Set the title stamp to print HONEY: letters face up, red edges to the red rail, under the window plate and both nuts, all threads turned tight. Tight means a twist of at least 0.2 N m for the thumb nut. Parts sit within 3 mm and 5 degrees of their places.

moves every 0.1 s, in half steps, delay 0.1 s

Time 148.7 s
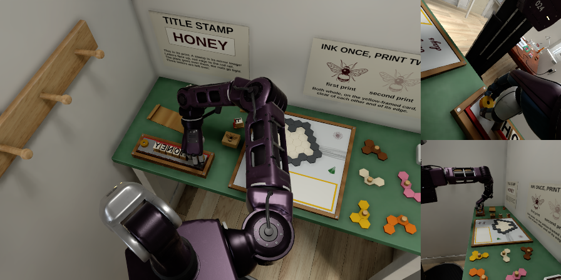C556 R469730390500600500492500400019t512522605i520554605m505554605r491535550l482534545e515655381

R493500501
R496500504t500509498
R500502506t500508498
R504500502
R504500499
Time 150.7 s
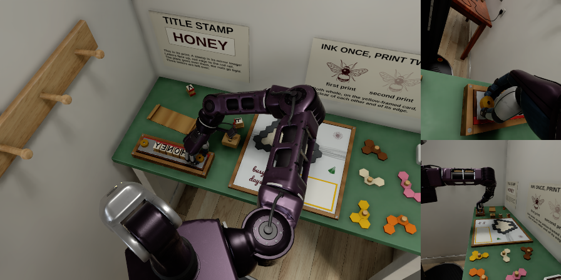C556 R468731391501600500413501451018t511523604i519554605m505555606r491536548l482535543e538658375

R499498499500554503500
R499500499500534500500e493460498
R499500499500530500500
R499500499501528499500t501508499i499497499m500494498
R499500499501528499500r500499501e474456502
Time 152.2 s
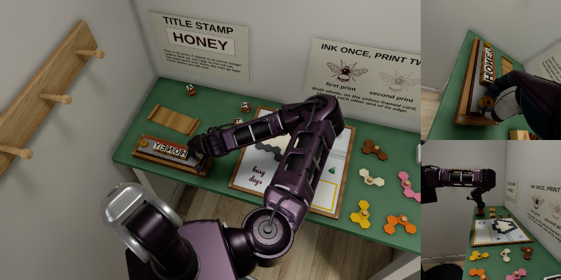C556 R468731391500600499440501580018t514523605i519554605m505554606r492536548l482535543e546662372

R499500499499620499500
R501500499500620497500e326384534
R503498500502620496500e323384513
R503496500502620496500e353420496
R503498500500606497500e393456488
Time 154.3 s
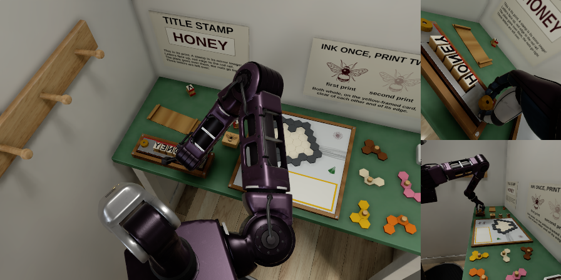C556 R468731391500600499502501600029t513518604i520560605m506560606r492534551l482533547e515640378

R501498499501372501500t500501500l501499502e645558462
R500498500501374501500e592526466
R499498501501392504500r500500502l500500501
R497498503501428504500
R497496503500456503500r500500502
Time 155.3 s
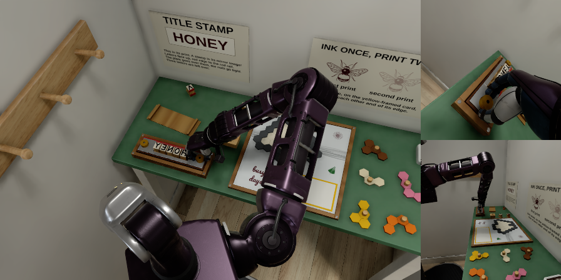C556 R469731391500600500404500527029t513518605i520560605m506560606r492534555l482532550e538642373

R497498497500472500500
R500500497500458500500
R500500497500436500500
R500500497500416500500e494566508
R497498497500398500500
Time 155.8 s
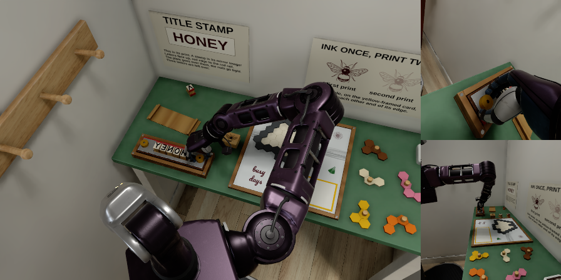C556 R469731391501600500400501499029t513518605i520560605m506560606r492534555l482532550e544655372

R496498498500384500500
R497500497500374500500e413526533
R497500497500370500500e396506532
R497500497500384500500e396482527
R499500499501406499500
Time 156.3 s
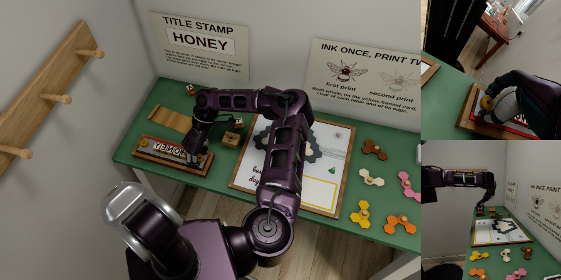C556 R469731391500600500449500414029t513518605i520560605m506560606r492534555l482532550e529663378

R500500500501440499500
R501500499e460472504
hold
R500500497501500499500
hold
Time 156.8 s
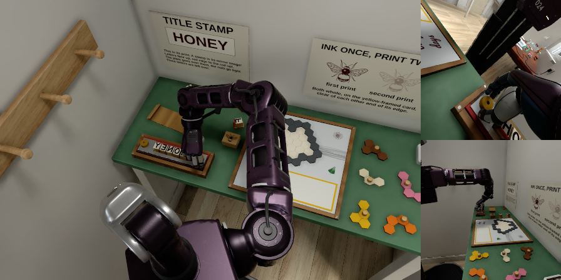C556 R469731391499600500492499400029t513518605i520560605m506560606r492534555l482532550e515658381

R499498499t500505500i500495500m499494500
R499498499501504499500
R499498499501510499500t500505500i500494500m500494499
R499500499501518499500t500504500i500494500m500494499
R499500499500528500500t500499500i500494500m500499499
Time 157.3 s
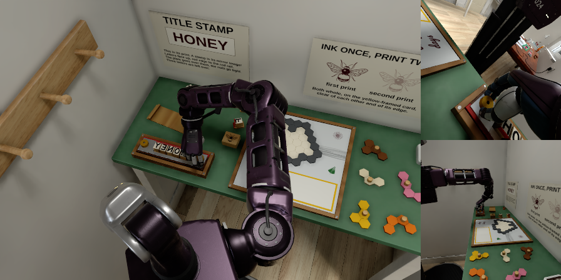C556 R469731391500600500489500401020t513522605i520555605m505556606r492534555l482532550e516657381

R499500499500546500500t500503499i499498499m500497499
R499500499500568500500t501508498i499497499m500496498r500500499l500501499
R499500499500596500500t501511497i499498498m500494498r500500497l501500498e590512482
R500500500501618501500t501509498i499497499m500495498
R501500499501628501500t501509498i499496499l501500498
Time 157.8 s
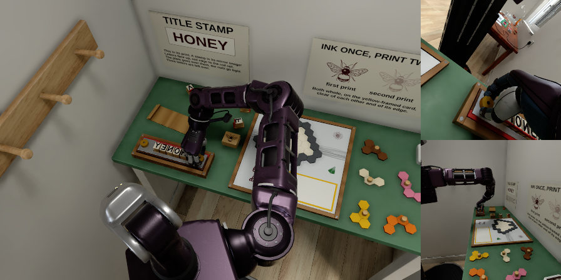C556 R468731391501600500446501416018t513523604i520553605m506555605r492534554l482533549e527658379

R499498499501620501500t501508498m499494498r500500498l501500498
R499498499500586503500r500500498
R499498499500552503500r500500498l500500498
R499498499500532500500
R500498500500528500500r500500498l500500498
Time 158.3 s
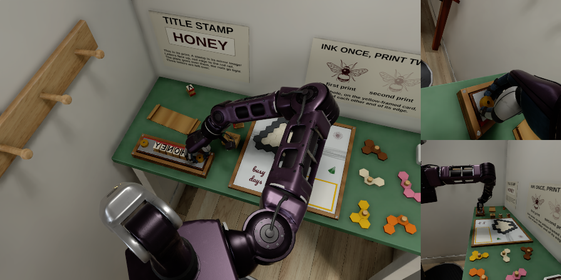C556 R468731391500600500402500482018t513524604i520554606m505556605r492534551l483533546e542654373

R500498500501528499500
R500500500501528499500
R499500499501528499500t500507498i499495498r500501498l500501499
R500500500500528500500e476454501
R500498500499528499500e486474500
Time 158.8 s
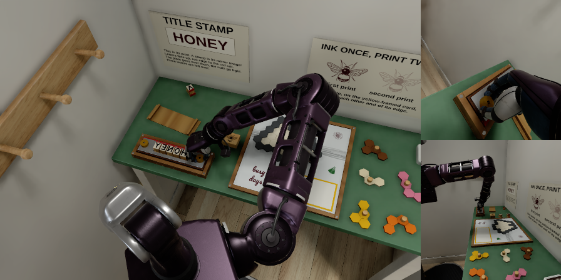C556 R468731391500600500400500506018t513524604i520554606m505555606r492534549l483533544e539645373

R501498499499528499500r499501499l500501499
R500500497500530500500e527524494
R500500497500532500500
R500498500501532499500
R500498500501532499500
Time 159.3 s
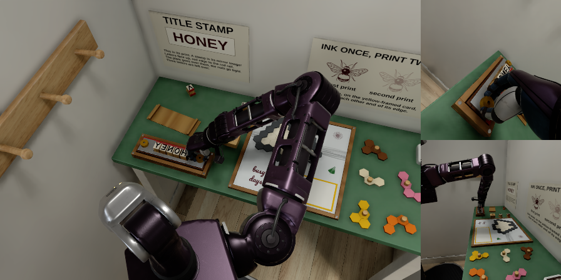C556 R468731391500600500405500530018t513524604i520553605m505555606r491535547l482534543e542646372

R500498500501532499500
R501498499500532500500
R501500499500530500500
R501500499500548500500
R501500499501582499500
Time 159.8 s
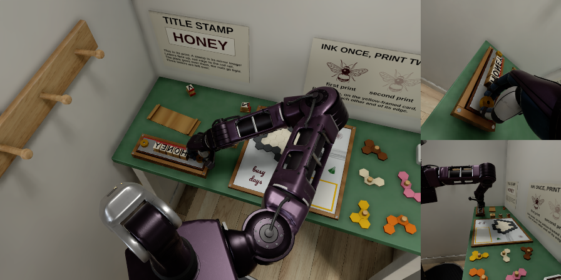C556 R468731391500600500415500553018t513524604i520554605m505556606r491535547l482534543e547656371

R501500499501614499500e460546521
R501500499501630499500e418520539
R497500497500628500500
R499500496500622500500e346414543
R501498499501612499500e325376524
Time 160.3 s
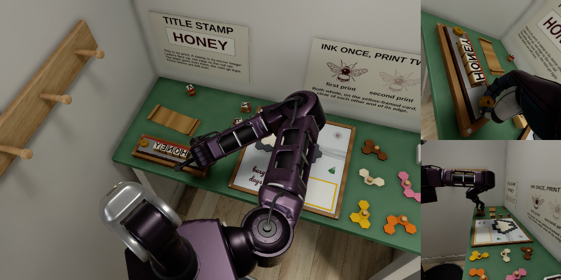C556 R468731391500600499487501599018t514524604i520554605m505555605r491535547l482534543e534662377

R504496499502598496500e348396505
R503496497502580496500e395442494
R503498497501550499500t499508498i499496499r500501499l500501500
Rt498505499i499498500m500496499r500501500
Rt498507499i499497500
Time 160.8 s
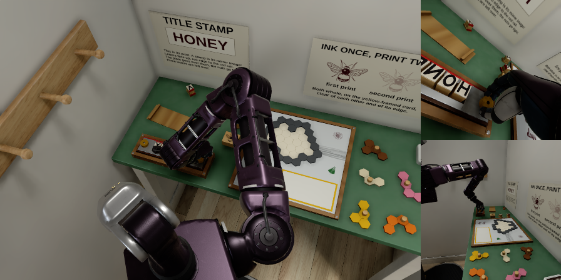C556 R468731391500600501557499582018t514523604i520553605m505554605r491536547l482535543e505643379

Rt498508498r500500501
Rt498510498i500496499
R500498497500494500500t499505499i500498499m500498499
R502498496500488500500t500499500i500500499m500499500r500500499e500486497
R502498496497470500500t500497500i499503500m500502500
R500498497499450499500t500496500i499505500m500505500e521478496
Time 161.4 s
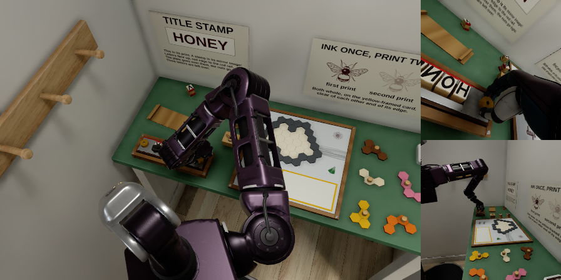C556 R468731391500600501556499583019t514522605i520553605m505554606r491536548l482535543e504643379

R499498499500424500500t499496500
R500498497500402500500i500503500e582502497
R499498496499390501500t499500500i500503500m500502500r500500501l500500501e630532495
R499500496499384501500r500497503l501498503e656558485
R500500497500382500500r500498505l500499503e652560472
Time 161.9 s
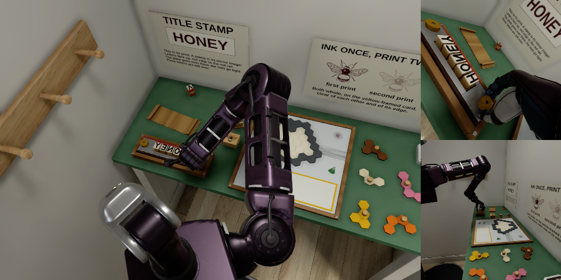C556 R468731391501600500495500600029t513517605i519559605m505559606r492536547l482535543e519642378

R501498499501382501500r500499503l501498504e624548463
R499498499501384501500r500500502l500499503e587522467
R496498498499386501500r500500502l500499503e533482483
R496498498499402501500l500499502e477442499
R496494504501432504500r500500502l500500501e463440505
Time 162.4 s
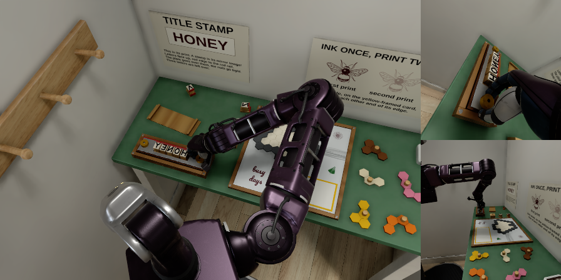C556 R469731390502600500420502560029t513518605i519560605m505560606r492534552l482533548e543649372

R498494504501458504500r500500502l501500501e477466502
R500498503501470501500e503504500
R499500501501472501500r500500502
R497500497500472500500r500500501
R499498496500472500500
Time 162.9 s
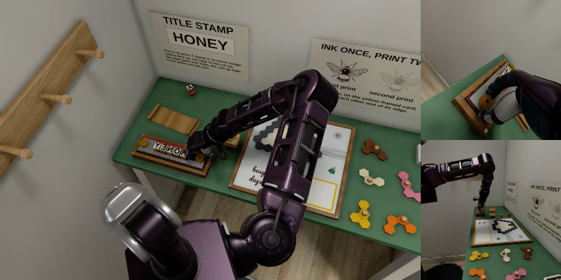C556 R469731391500600501401500514029t513518605i519560605m505560606r492534555l482533550e540645373

R499498496500470500500
R499500499500462500500
R499500499500436500500e491552508
R499500499500406500500
R497498497500388500500
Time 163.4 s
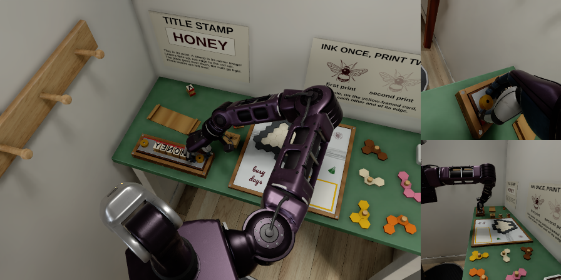C556 R469731391501600500402501482029t513518605i519560605m505560606r492534555l482533550e544657373

R497500497500382500500e424530530
R497500497500382500500e410506530
R497500497500386500500e400492528
R499500499501402499500
R499500499501422499500
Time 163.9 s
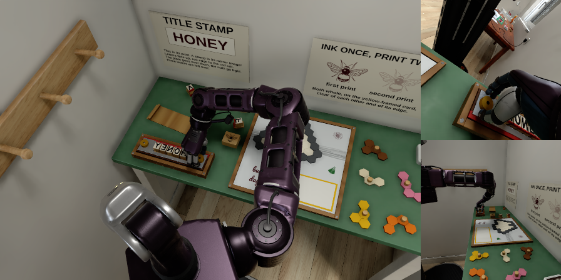C556 R468731391499600500457499410029t513518605i519560605m505560606r492534555l482533550e526663379

R500500500502454496500
Re465468503
hold
hold
Rt500502500i501499500m500498500
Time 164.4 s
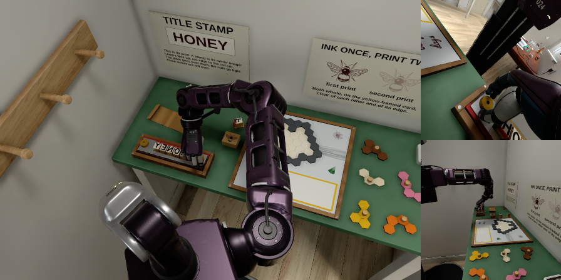C556 R468731391500600500492500400029t513518605i519560605m505560606r492534555l482533550e515658381

R499500499501504501500t500506500i501495500m500494500
R499500499501508501500
R500500497500516500500t500505500i500495500m500494500
R500498497500524500500i500495500m500499499
R499498499500544500500t500500499i500497500
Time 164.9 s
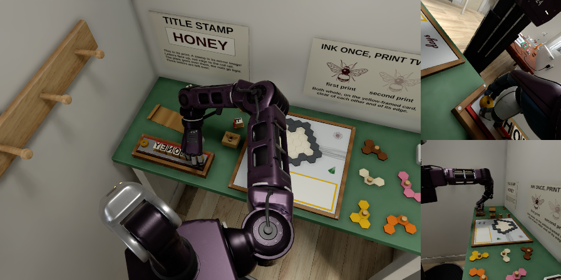C556 R469731391500600500485500401021t512522605i520556605m505556606r492534555l482533550e516658381

R499500499500564500500t501506498i499498499m500496498
R500500497500592500500t502510497i499496498m500494498r500500498l500500498e585510483
R500500497500614500500t502508499i499498499m500495499
R500498497501628501500i499497499m500495499r500500497
R499498499501624501500t502508498l501500498e586482466
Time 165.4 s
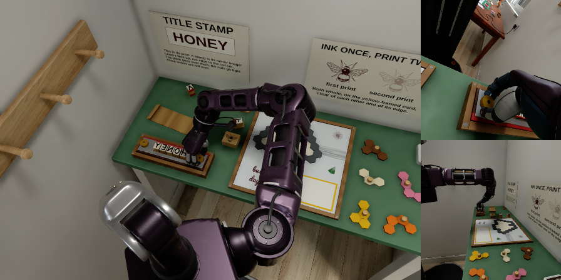C556 R469731391501600500425501434019t512524604i520555605m505556605r492534554l482533548e531659378

R499498499500594503500t501509498i499496499m500493498r500500498
R499498499500556503500r500500498l501500498
R499498499500534500500r500500498l500500498
R499498499500528500500t501505499i500497500m500495499r500500498
R499498499500528500500r500501498l500501499
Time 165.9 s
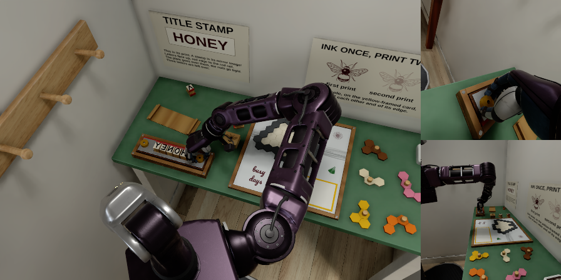C556 R469731391500600500401500489018t513524605i520555605m506556606r492533551l483533546e543654373

R499498499500528500500e483460502
R499500499501528499500m499495498
R499500499501528499500e466446505
R499500499500528500500e479464501
R500500497500528500500
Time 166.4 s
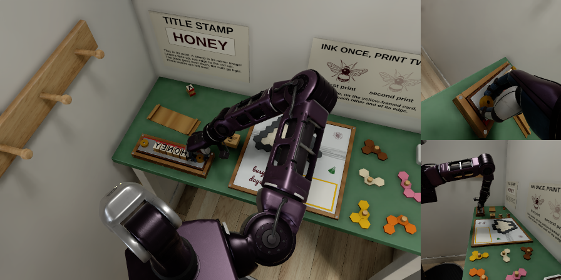C556 R469731391500600501401500513019t513523605i521555606m505555606r492534549l482534545e538644373

R499500496500528500500e520518495
R499500499500530500500
R500498500500532500500t501507498r499501500l500501500
R500498500500532500500l500501499
R500500500500532500500i499498499r500501499
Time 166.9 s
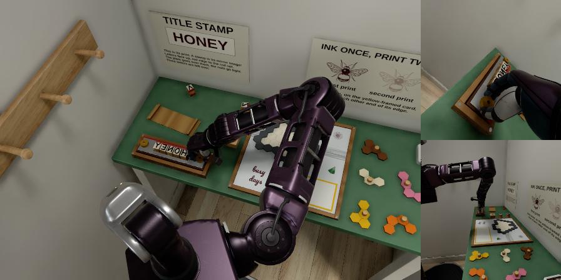C556 R468731391500600500407500536018t513524604i521554606m505556606r492535549l482534545e543648372

R500500500500530500500t500506499
R500498500500530500500
R500500500501538499500i499497499
R499500499501570499500
R500500500500606500500t499507498i499496499m500494498e467544517
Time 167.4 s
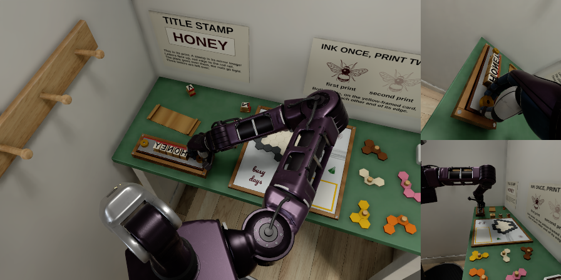C556 R468731391500600500418500558019t513524605i520555605m505556606r492535548l482535544e548657370

R500500500501626501500t499506498m500495498e432528533
R499500499500630500500t499507498m500494498e392488546
R497500497500622500500t499508498
R500498497501616499500r499501499l500500499e329382532
R503498500503602497500e345394511
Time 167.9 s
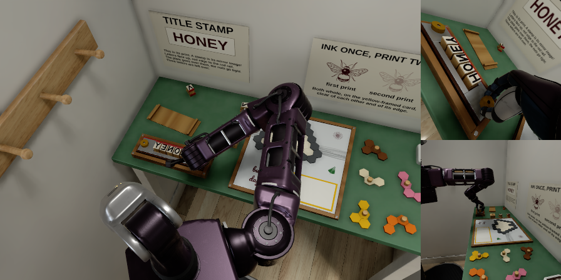C556 R468731391499600499510501600018t512524604i520554605m505556606r492535548l482535544e529659378

R503498500502588496500e378432496
R503498497500558497500t500506498i500498499m500495498
R503498497499528499500m500496499l500500501e472488496
Rr500499501
Rt500508499m500495499
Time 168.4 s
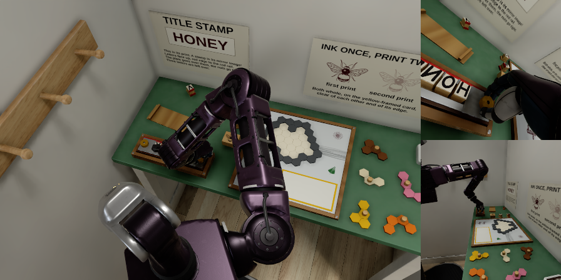C556 R468731391500600500558500581019t512523604i520554605m505555605r491536548l482535543e505644379

Rt500510498
R500498497500496500500t500506499m500497499
R500498497500490500500t500501500i500499500m500499500e501490499
R500498497500478500500t500498500i500501500m500501500e499482496
R500498497500456500500t500496500i500504500m500504500
R500498497500432500500t499496499
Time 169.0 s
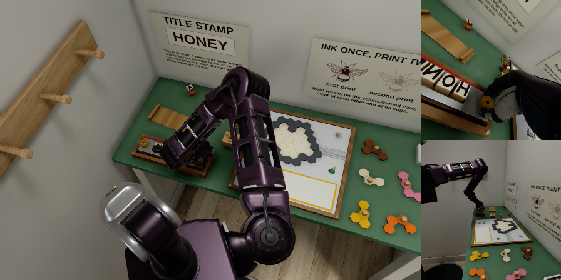C556 R468731391500600500553500585020t513522605i520555605m506555606r491535549l482535544e504642379

R500498497500408500500e572498498
R500498497500392500500m500503499r500500502l500500501e618524496
R500500497500386500500i500501500m500502499r500498503l500500502e649550489
R500500497500384500500r501498503l501498504e654560476
R500498500500384500500i500501500r501498503l500499503e633550466
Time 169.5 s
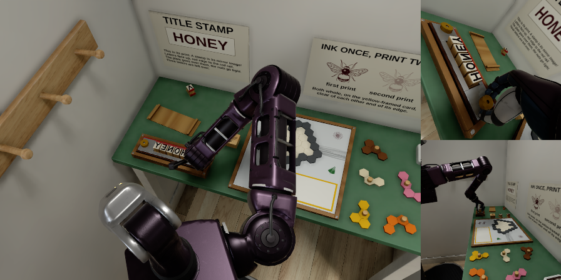C556 R468731391501600500481501598028t513518604i520558605m506560605r491535550l481535545e524644378

R500498500501384501500r500500502e603534464
R499498499500386503500m500499500r500500502l500500501e556498475
R497500497497394503500r500501503l501499502e490448495
R496496501500422503500r500500502e459436506
R497494506503450503500l500500501e469458505
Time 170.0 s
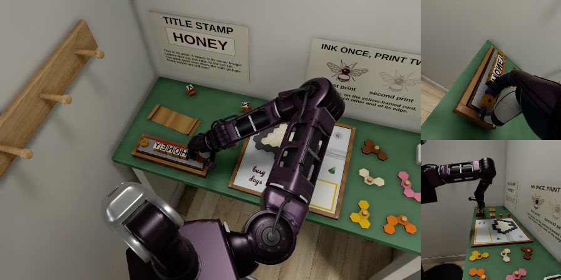C556 R469732390502600499409502542029t512518604i520559605m505561605r492533554l482533548e542647372

R498496504501470501500l500500501e493494501
R500498500501474501500
R499500499500472500500e530544497
R499500496500470500500r500501500
R497500497500470500500
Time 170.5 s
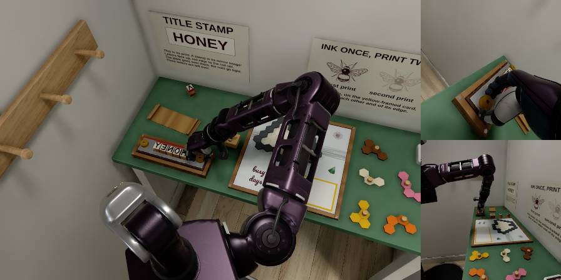C556 R469731391500600501401500512029t512518604i520559605m505560605r492533555l482533550e541646373

R497500497500472500500
R499500499500450500500
R500500497499416499500e481554512
R500498497500392500500
R496498498500382500500
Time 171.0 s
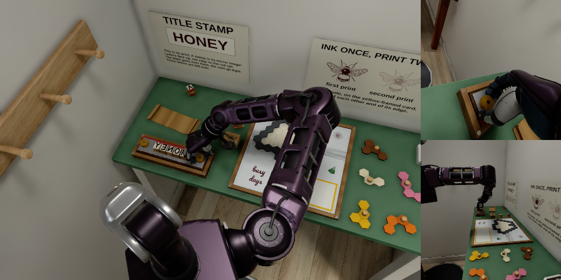C556 R469731391501600500402501481029t512518604i520559605m505560605r492534555l482533550e543658373

R496500498500382500500e416522530
R497500497500384500500e400498531
R499498499500396500500e404482524
R499500499501410499500
R500500500503440497500
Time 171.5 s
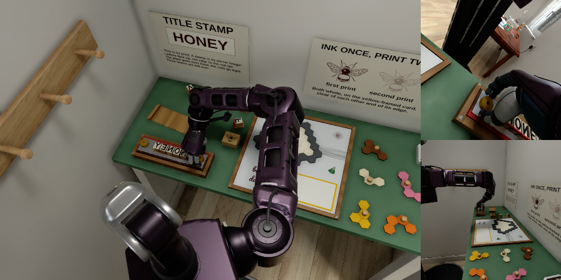C556 R468731391499600500466499406029t512518604i520559605m506560605r492534555l482533550e524662380

Re460472504
hold
hold
hold
R497500497500504500500t500504500i500496500m500495500
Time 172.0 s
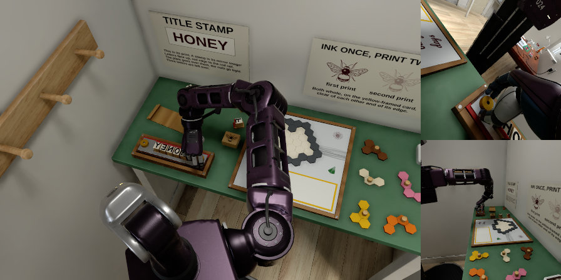C556 R469731391500600500492500400029t512518604i520559605m506560605r492534555l482533550e515658381

R497500497500508500500
R499500496500516500500
R500500497501524499500t500503500i500496500m500495500
R499498499500542500500t500498500m499500500
R499498499500564500500i499496501m500501500
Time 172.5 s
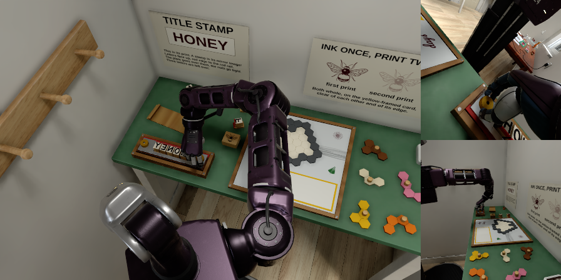C556 R468731391500600500483500402021t512521604i520555605m506555605r492534555l482533550e517658381

R501500499500592500500t501502500i499500500m500498499e584512484
R501500499500614500500t501508499i499498499m500495499r500500498l500500498
R500498500501624501500t501510498i499497498m500494498l501500498
R499498499501622501500m500493498r500500497
R497498500500592503500i499496499l501501498e556478475
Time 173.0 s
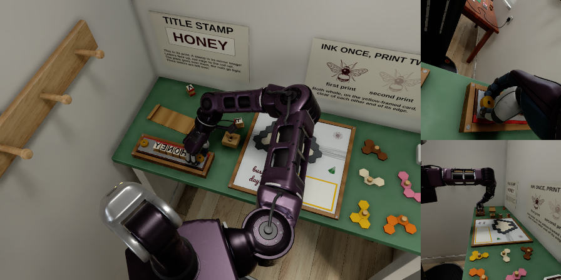C556 R469732391501600500419501442019t513524604i520554605m505556606r492534554l482533549e536658376

R497496500500558503500t500506499r500500498l501500498
R499498501500536500500m499493498r500500498
R500498500501530499500t500506499i500497499m499494498r500500498l500500498
R500498500501528499500t500507498r500500498l500500498
R500498500500528500500r500500498
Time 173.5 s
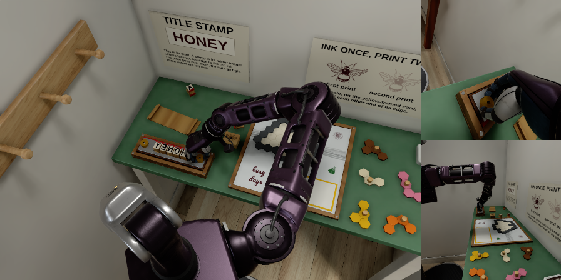C556 R468731391500600500400500491018t513523604i520554605m505555606r492534551l483533546e542652373

R499500501500528500500r500500498l500500498
R500500500501528499500i499496499e467444503
R500498500501528499500e474456502
R501498499501530499500t499506499m500493498r499501499l500501499
R500500497500530500500e524518494
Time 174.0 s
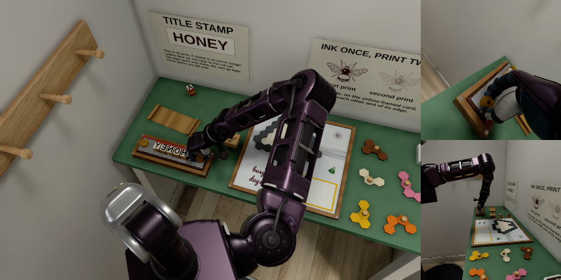C556 R468731391500600500401500515018t514524604i520554605m505555606r492534548l482533544e537643373

R499500499500530500500t499505499i500497500m500494498
R500498500500530500500t500506498m500493497r500501499l500501500
R500498500501532499500t500507498
R500500500501532499500i499497499r500501499
R500500500500532500500
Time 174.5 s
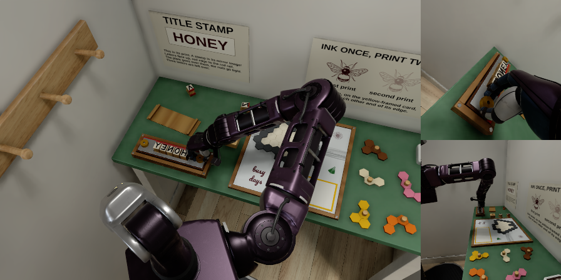C556 R468731391500600500408500539018t513524604i520554606m506556606r491535547l482535543e545651371

R501498499500530500500
R501500499500542500500
R501500499501574499500
R501500499501608499500e465546519
R500500500501628499500e430526536
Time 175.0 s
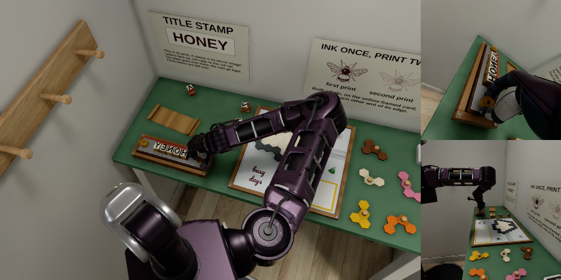C556 R468731391500600500427500569018t513524604i520554605m506556606r491536547l482535543e547660371

R497500497500630500500e387480549
R499500496500622500500
R501500499501614499500e327382529
R503498497502600496500e350398510
R503496497502586496500e387438497
